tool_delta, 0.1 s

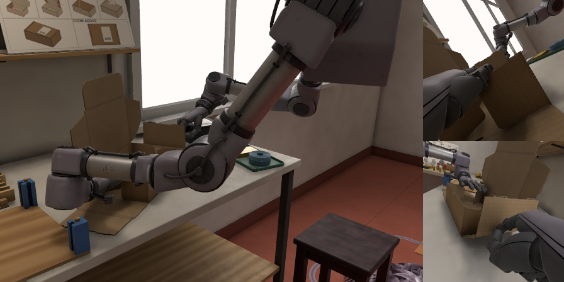R -59 422 1268, 3 89 -45, -85 -22 -48, 0, tips 32 78 94, 26 108 122, 5 40 64, -11 37 59, -27 36 55. L -224 463 951, 25 81 54, -14 58 -80, 29, tips 52 -105 74, 30 -143 97, 5 -154 102, -20 -145 98, -45 -123 82. Base. Camera 472, 1 31 95, 100 -3 0

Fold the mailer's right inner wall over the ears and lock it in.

R502506499500498487500t500500500i501505497m500500500r500500500l500500500 L509510514500501499503t507503500r500500500l501504506 B500500500
